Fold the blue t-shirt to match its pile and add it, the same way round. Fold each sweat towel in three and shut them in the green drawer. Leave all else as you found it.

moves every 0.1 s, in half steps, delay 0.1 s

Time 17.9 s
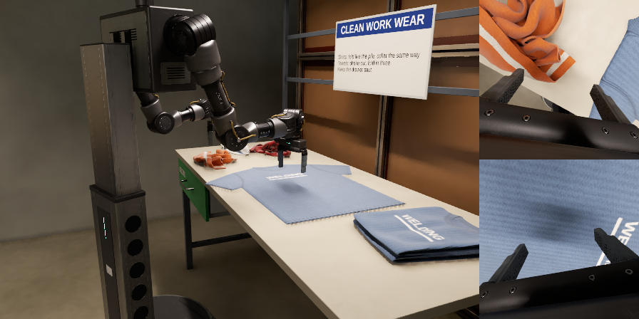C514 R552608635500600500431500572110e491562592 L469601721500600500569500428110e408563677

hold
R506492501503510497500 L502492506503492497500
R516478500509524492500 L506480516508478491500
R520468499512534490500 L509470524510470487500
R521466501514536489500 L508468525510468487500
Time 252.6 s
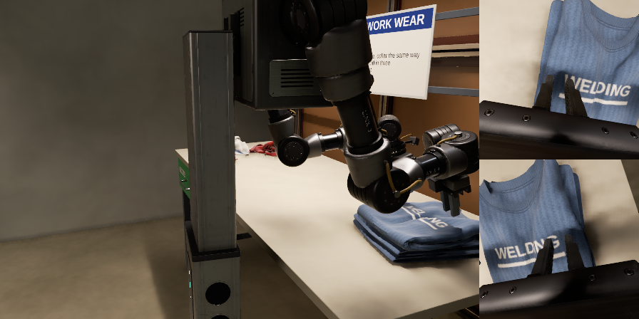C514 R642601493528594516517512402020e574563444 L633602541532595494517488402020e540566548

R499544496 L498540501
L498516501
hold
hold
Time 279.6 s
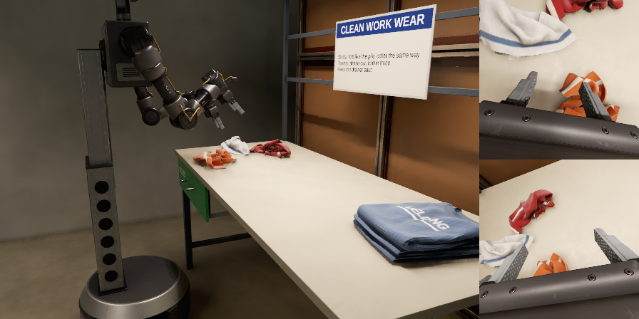C514 R497559737560577524532505405110e434558677 L470588784542590510532495406070e375567771

hold
hold
R491540489495498512460 B500500500
R478578479489498525460e460522489
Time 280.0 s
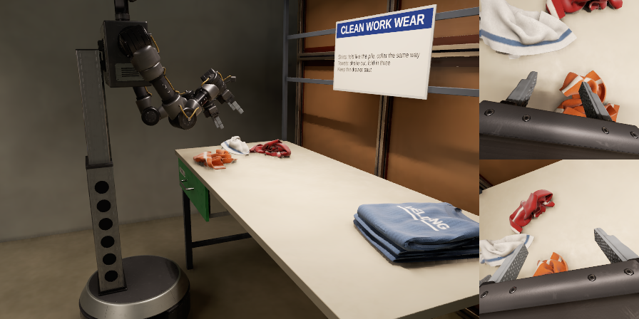C514 R495558736560576524532505405110e434558677 L469587783543590510532495405070e375567770

R464592472487498529460e457526476
R462588469487498529500e463522474
R462588469487496529460e464518478
R463590471487496529460e466516481
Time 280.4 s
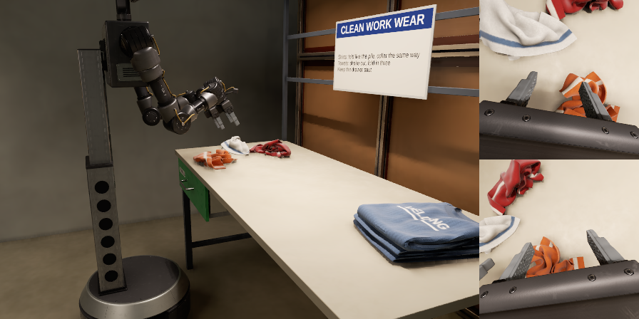C514 R490575732544588518533503405080e426562673 L469587783542590510532495405070e376567770

R466590471487498529470e470514483
R466590471487498529500e472510492
R463588471487496529500e476508494
R460586471489496530500e482506494
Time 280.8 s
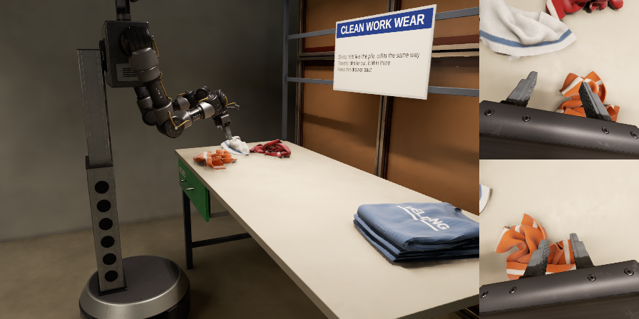C514 R482594725524597510534501406035e419565670 L470587783542590510532495405070e375567770

R463584468487498529500
R467580473489498527500
R479552484491498518500
hold
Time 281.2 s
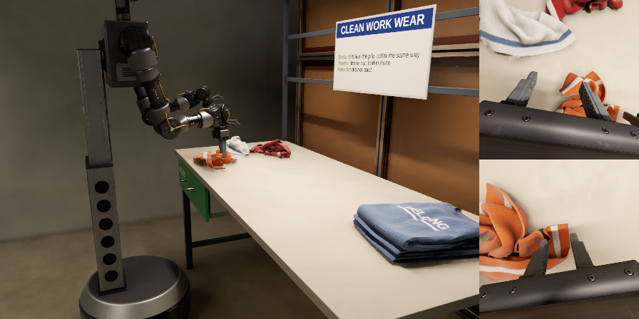C514 R474612719503600502536500407035e417566669 L469587783542590510532495405070e375567770

hold
R499498498
hold
hold
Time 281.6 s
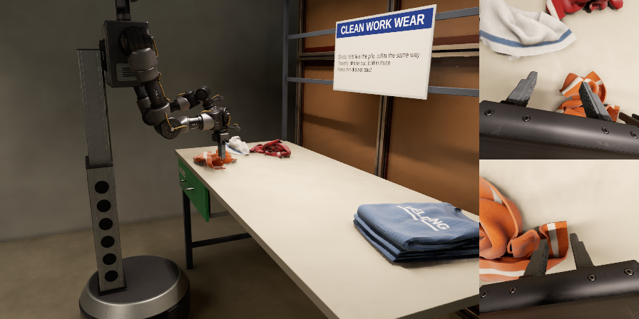C514 R473615719500600500537500407035e417566670 L469587783542590510532495405070e375567771

hold
R502500499
hold
hold
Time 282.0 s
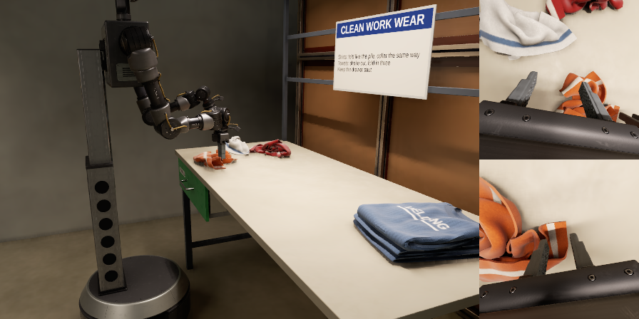C514 R473615718500600500537500407035e417566669 L469587783542590510532495405070e375567770

hold
R500518500
R502536499
R503544497
R502542499501500502500
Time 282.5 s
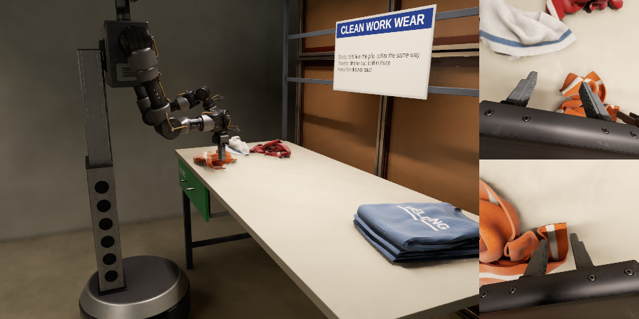C514 R474618718500600500537500407035e418566668 L469587783542590510532495405070e375567770

R496538511
R491530520
R493516516
hold
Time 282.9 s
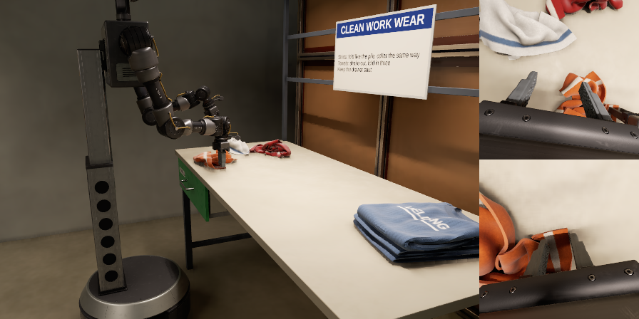C514 R473626720499600500537500407035e421565666 L469587783542590510532495405070e375567770

R498502501
hold
hold
R500504500
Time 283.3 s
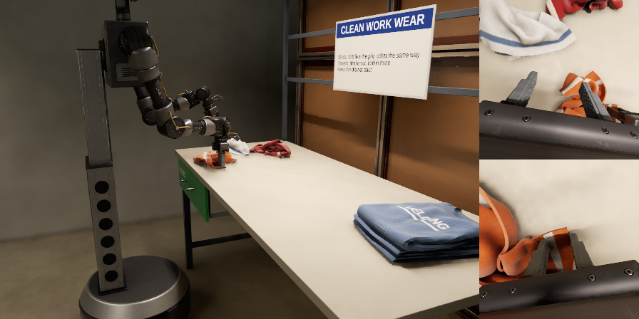C514 R473627721500600501536501407035e422565666 L469587783542590510532495405070e375567771

hold
R499504498
R499506498
hold
R499504498500500500493
R499506498
hold
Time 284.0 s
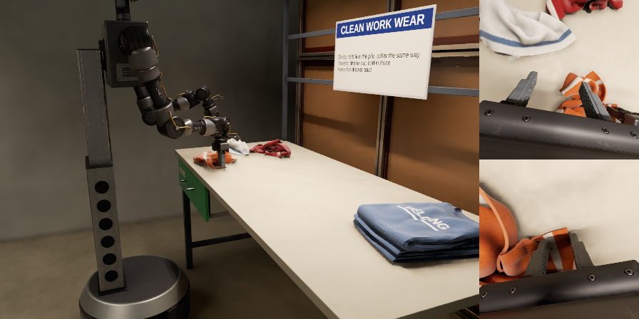C514 R473627721500600501537501407030e422565666 L469587783542590510532495405070e375567771

R499506498497500500500
R499506498497500500493
hold
hold
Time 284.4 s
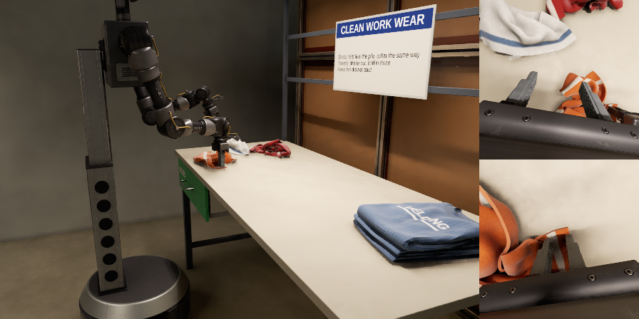C514 R473627721500600501537501407022e422565666 L469587783542590510532495405070e375567771

hold
R499506496498500501495
hold
R500506497497500500494
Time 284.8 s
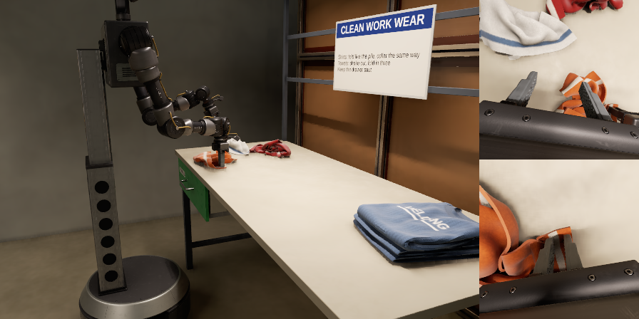C514 R473627721499600501537501407017e422565666 L469587783542590510532495405070e375567771

hold
R501508494499500498494
R501506494500500500494
hold
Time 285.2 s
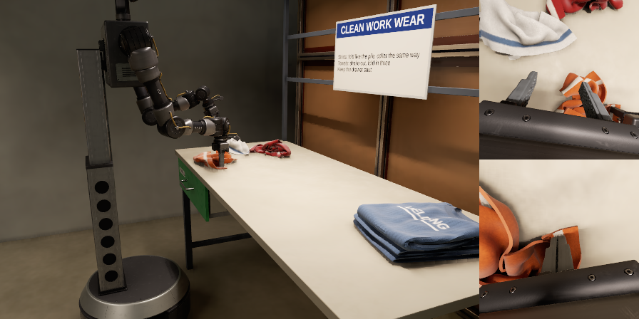C514 R473627721500600501537501407001e422565666 L469587783542590510532495405070e375567771

R499508496
hold
hold
R499506496
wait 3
R501484492501500502500
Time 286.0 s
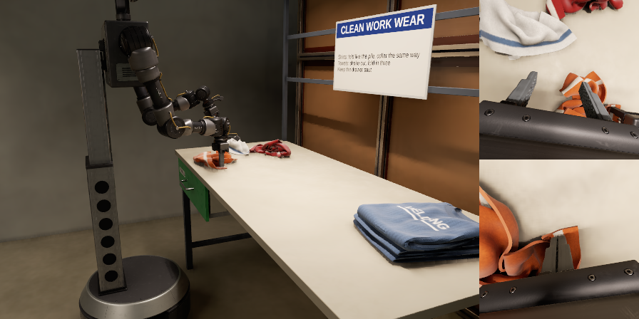C514 R473627721500600501537501407001e422565666 L469587783542590510532495405070e375567770

R504474483505500503500
R505488478508500504500
R503510479508500504500
R501524486
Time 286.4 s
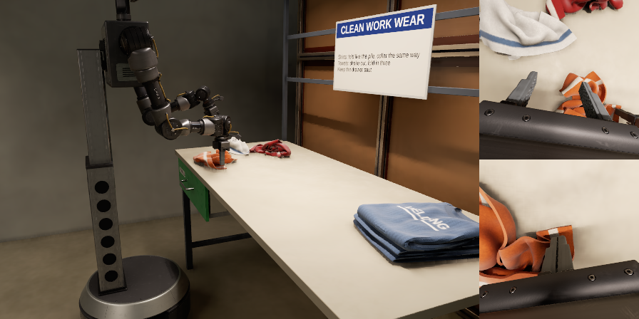C514 R473624718498600505536506407000e418566667 L469587783542590510532495405070e375567770

R502526496
R502518499
hold
hold
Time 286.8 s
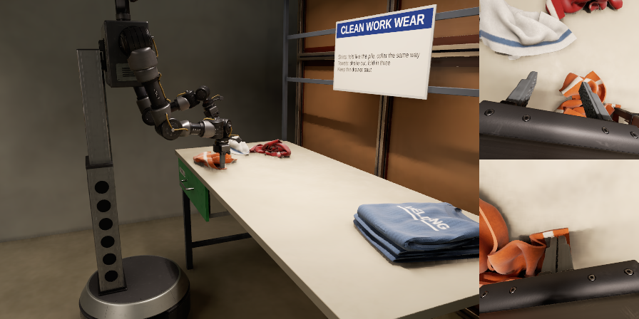C514 R474628717497600507536507407000e419566665 L469587783542590510532495405070e375567770

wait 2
R499506498
R499504498
R499502498
R499502498500500500514
hold
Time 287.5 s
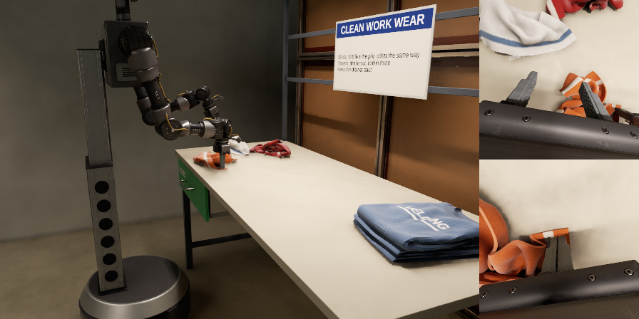C514 R474627717497600507536507407000e419566665 L469587783542590510532495405070e375567771

hold
hold
R499502498498500501507
hold
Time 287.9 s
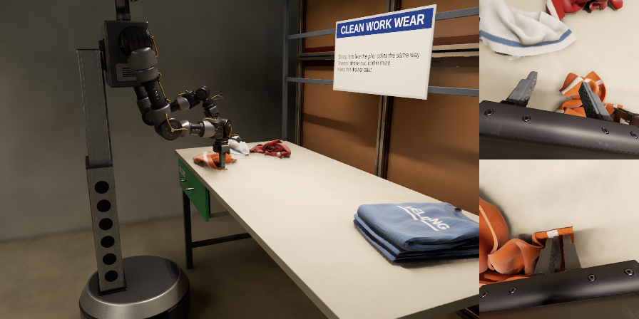C514 R474627717497600507536507407020e419566665 L469587783542590510532495405070e375567770

R500504500500500500507
hold
R500502497500500500507
hold
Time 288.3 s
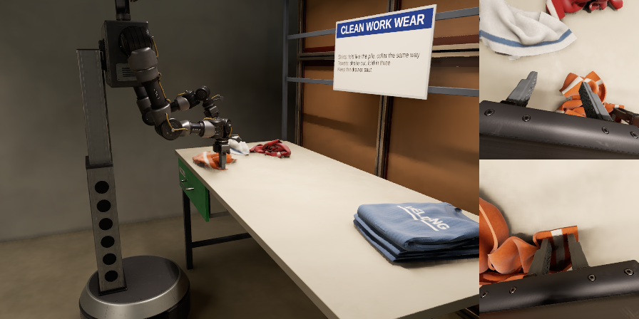C514 R474627717497600507536507407028e419566665 L469587783542590510532495405070e375567770

R500502497500500500507
R500502500
hold
hold
hold
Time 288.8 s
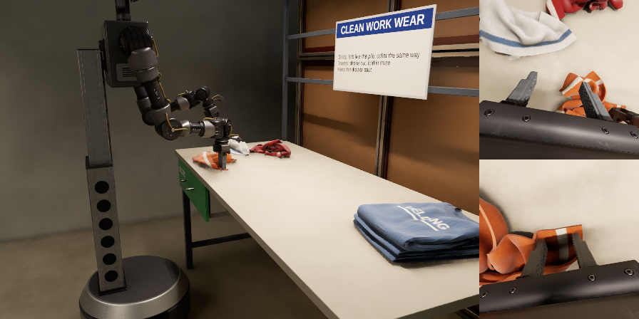C514 R474627717497600506536507407041e419566665 L469587783542590510532495405070e375567770

hold
R499504498498500501500
R499504498494500499500
R500506500492500496500
R498506501491500495500
R498506501492500496500
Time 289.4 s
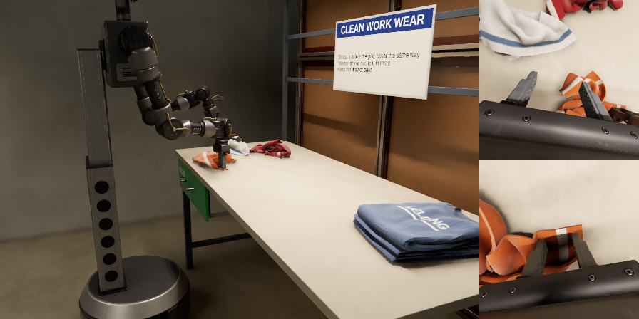C514 R474627717498600504536504407041e420566664 L469587783542590510532495405070e375567770

hold
hold
R499506498
hold
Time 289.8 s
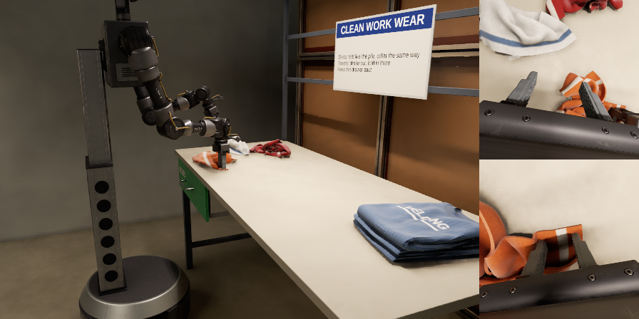C514 R474628717500600499536499407041e422566664 L469587783542590510532495405070e375567770

hold
R500508500500500500493
hold
R499506498
R499506498
R499506498498500501494
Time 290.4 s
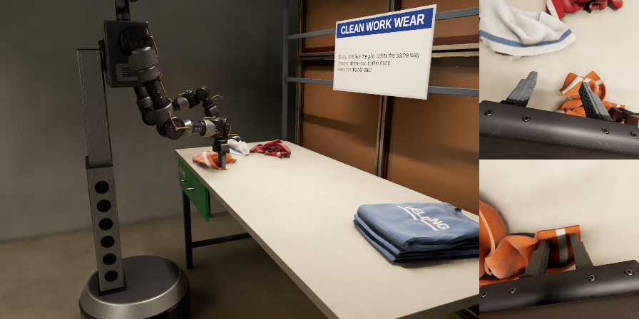C514 R474628717501600500536499407035e422566664 L469587783542590510532495405070e375567771

R499508498
hold
R499506498
R499506498500500500493
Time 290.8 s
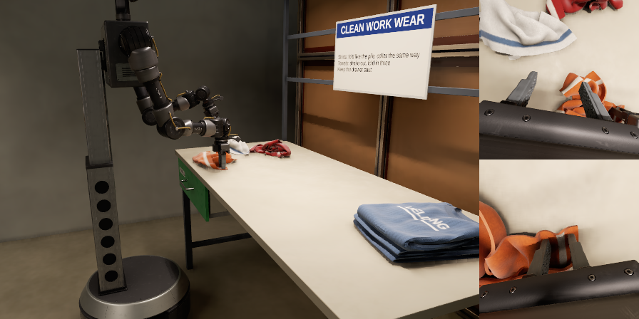C514 R474628717500600499536499407029e422566664 L469587783542590510532495405070e375567771

hold
hold
R499508498
R499508498498500501494
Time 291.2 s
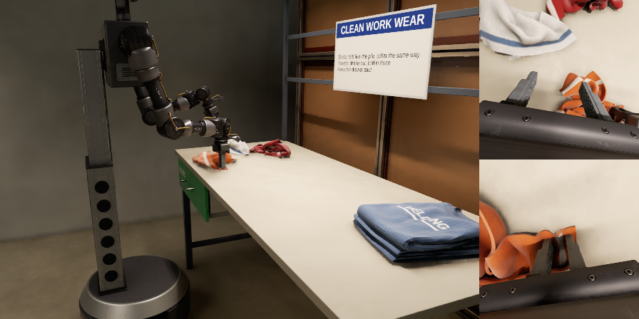C514 R474628717501600500536499407022e422566664 L469587783542590510532495405070e375567770

hold
hold
R499506498
R499506498500500500493
hold
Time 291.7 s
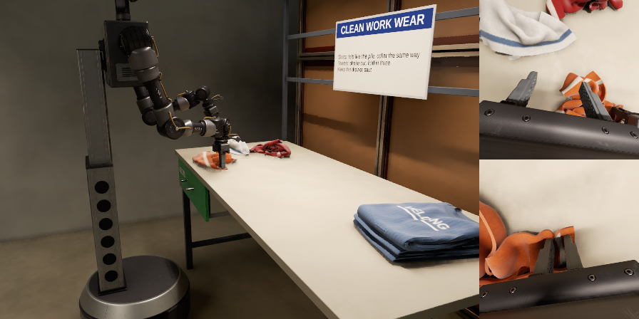C514 R474628717500600499536499407017e422566664 L469587783542590510532495405070e375567770

hold
R497508497
R497508497498500501494
R499508498498500501494
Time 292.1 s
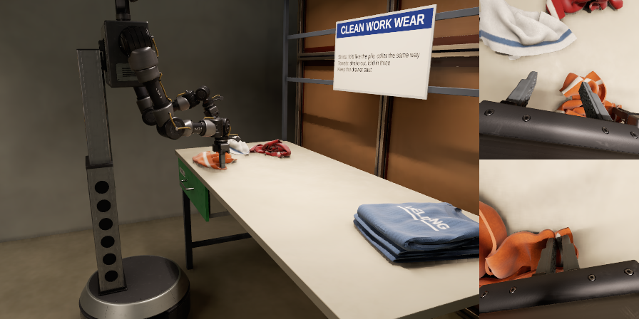C514 R474628717501600500536499407006e422566664 L469587783542590510532495405070e375567770

hold
R499506498
hold
R499508498501500502490
hold
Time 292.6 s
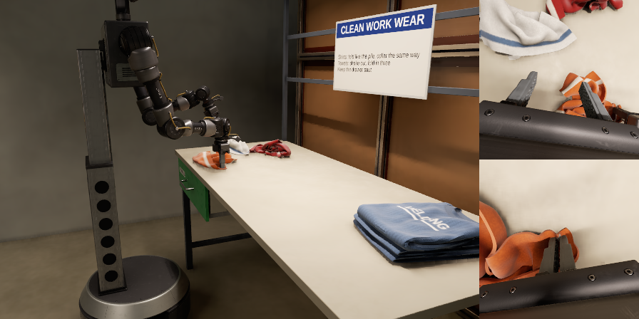C514 R474628717500600499536499407005e422566664 L469587783542590510532495405070e375567770

hold
hold
hold
R499506498
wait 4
Le508498491
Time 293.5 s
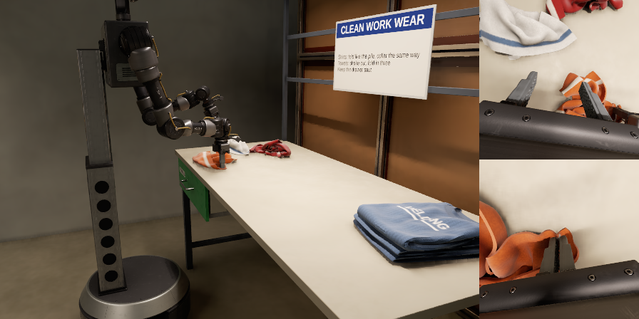C514 R474628717500600500536500407004e422566664 L469587783542590510532495405070e375567770

Le513496484
Le517496483
Le518496485
Le520494483
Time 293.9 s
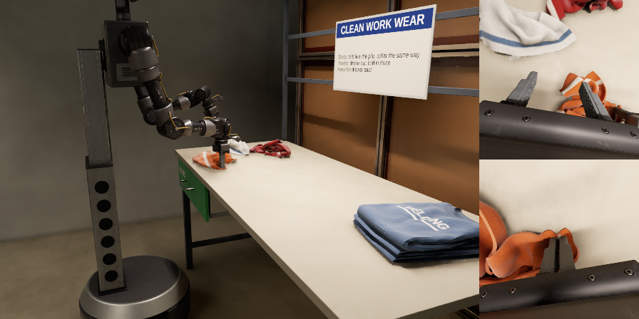C514 R474628717500600500536500407004e422566664 L469587783542590510532495405070e378566768

Le523492484
Le524492485
R500492497500504497500 L496496498502504496500
R503460497504512492500 L485488494504514489500
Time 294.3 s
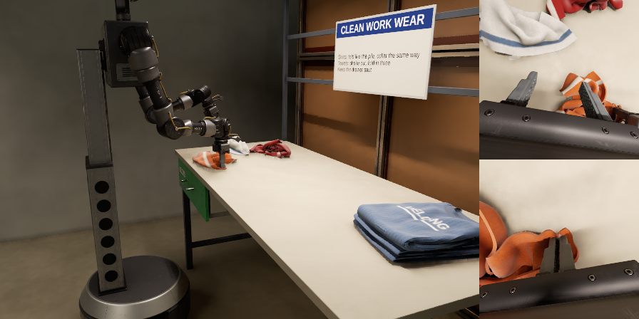C514 R474628717500600500536500407004e422566664 L469587783543590510532495406070e382565765

R504428499507520486500 L472484492506520482500e462512477
R503414500510522484500 L466480487509522480500e453514484
R503414500509524482500 L466478487511522478500e448514491
R504414502507524484500 L470480489509524477500e445514496
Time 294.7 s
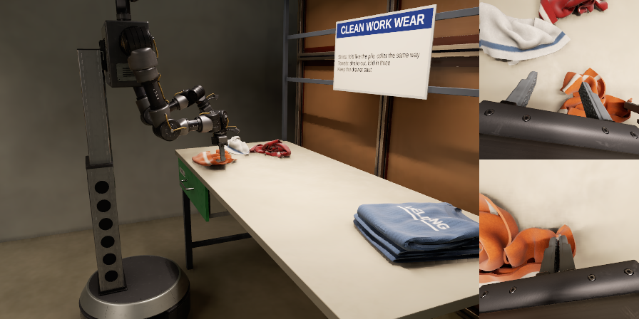C514 R475615717509600504525502403004e416567663 L465584782553584508520497402070e375567761

R510418502508524485500 L477484491506522479500e452510501
R513428500514524486500 L487492490503518485500e470504501
R514434499518524485500 L495498491500516490500e481502502
R516436497520524486500 L497502490498516491500e483502514
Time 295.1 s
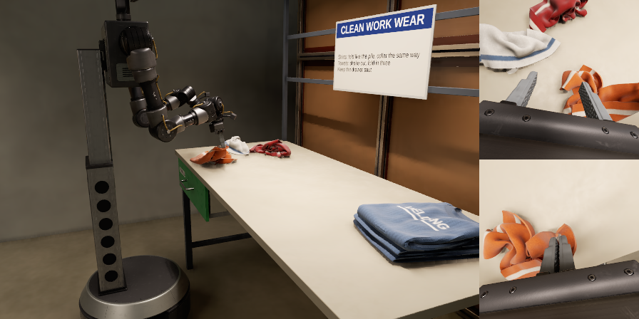C514 R476599717521597509509507401004e413568663 L460581780566575503505500400070e366569761

R516436497520526486500 L497502490497516490500e478504526
R516436497520526486500 L496500493498516488500e473506533
R516436500518524485500 L496500493500516490500e473504533
R517434499518524485500 L495500491500516490500e473502533
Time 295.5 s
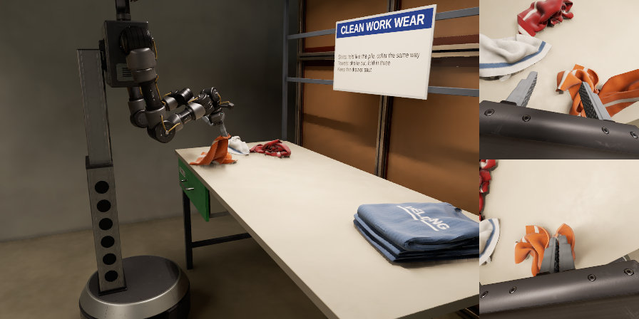C514 R480585717533593518493521403003e412569661 L459581777571571494493499400070e362570765

R517436496518526485500 L495500491498516491500e471502531
R516436494520526486500 L495500491497516490500e473500530
R516436494520524486500 L495500491498516488500e476500525
R516434497520524483500 L495500491500516490500e478502518
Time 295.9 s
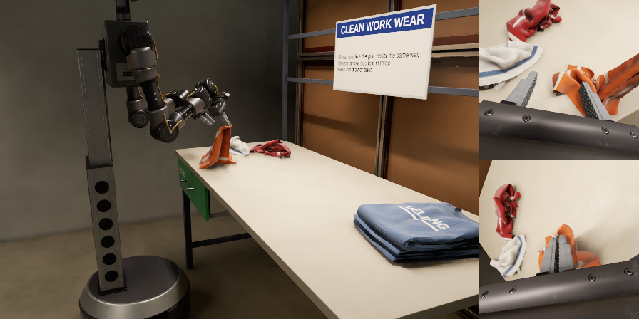C514 R483572716547586522479535409003e416568657 L458581776574565485482499402070e356570772

R516434497520524483500 L495500491500516490500
R517436496520524486500 L496500493498516491500
R516436494521522488500 L497500490497514490500
R516436497525520490500 L500500487498514491500e490500516
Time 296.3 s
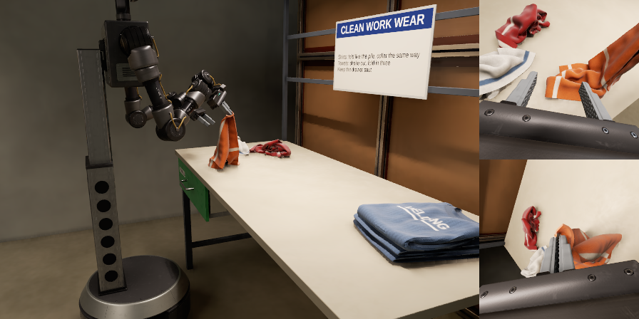C514 R486558715560576525468551420003e425567653 L457581774576560476470500404070e352570775

R513436500528518490500 L500502484496514493500e491498523
R513436500528518493500 L503502485496514495500e495496528
R514436499528518493500 L503502485496514495500e495496522
R516436497529516491500 L503502485496514493500e498498517
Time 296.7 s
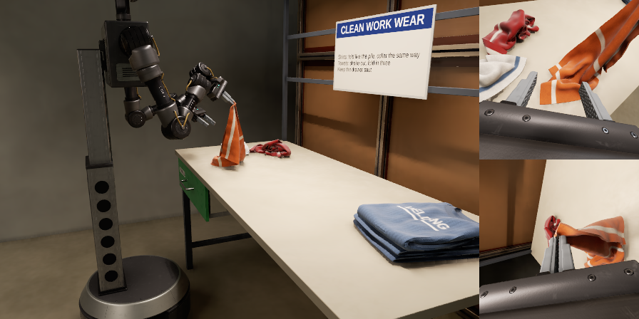C514 R489546715568568529463565434003e430565654 L457581771577556468462500407070e351570779

R515436496529516491500 L502502483496514493500
R515436496529516491500 L502502483498514494500
R515436496529518491500 L502502483498514494500
R515436496528518493500 L500502484495514494500
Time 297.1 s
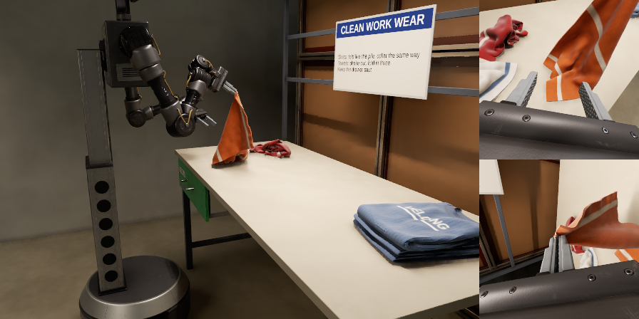C514 R492531714576556534460580456003e435563656 L458582767575551458452500412070e351570782

R515436496529518491500 L500502484495514494500
R513436497529516491500 L502502483498514494500e504496515
R510448497522514492500 L501500486499510496500e503496516
R506470498512508495500
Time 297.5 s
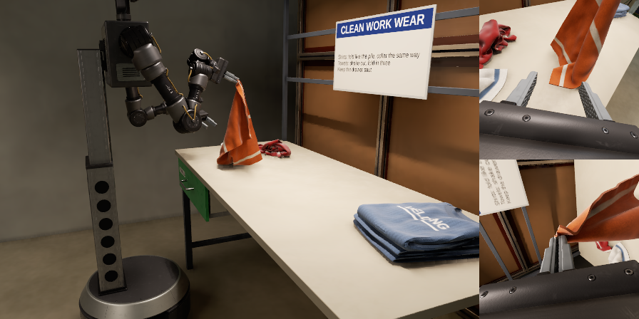C514 R495520714582546534460589476003e442559659 L458582765573547451444499417070e352569784

R502492499504502499500 L499500498499502498500
hold
hold
hold
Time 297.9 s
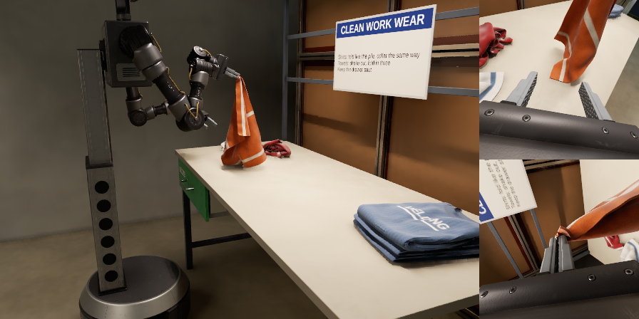C514 R496514713585542534461591485003e444557660 L458582763572545448441500419070e352569785

hold
hold
hold
hold
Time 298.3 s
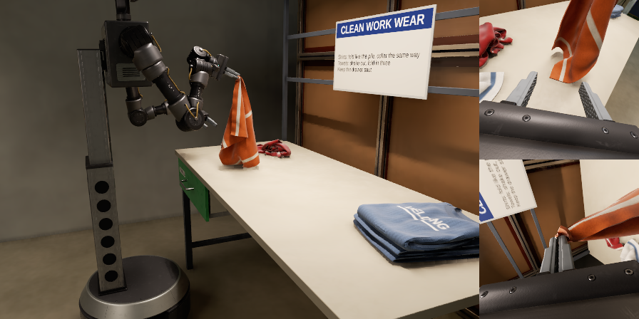C514 R496514713585542534461591485003e444557660 L458582763572545448441500419070e352569785

hold
hold
hold
hold
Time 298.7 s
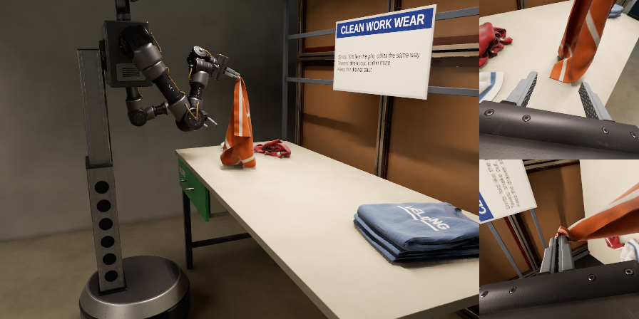C514 R496514713585542534461591485003e444558660 L458582763572545448441500419070e352569785

hold
hold
hold
hold
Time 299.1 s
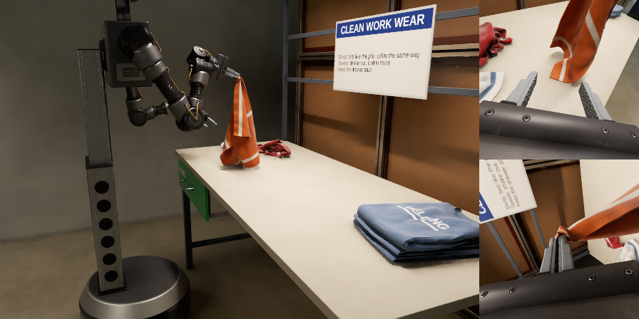C514 R496514713585542534461591485003e444558660 L458582763572545448441500419070e352569785

hold
hold
hold
hold
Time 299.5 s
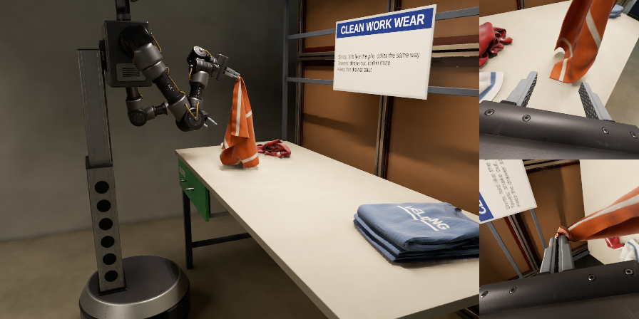C514 R496514713585542534461591485003e444558660 L458582763572545448441500419070e352569785

hold
hold
hold
hold
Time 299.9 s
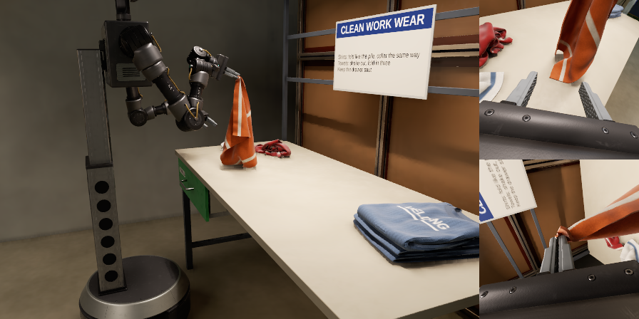C514 R496514713585542534461591485003e444558660 L458582763572545448441500419070e352569785

hold
hold
hold
hold
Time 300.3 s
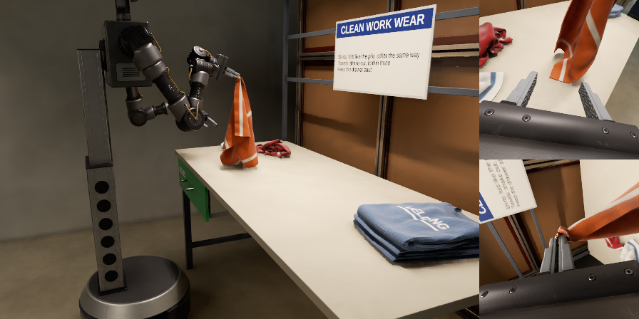C514 R496514713585542534461591485003e444558660 L458582763572545448441500419070e352569785

hold
hold
hold
hold
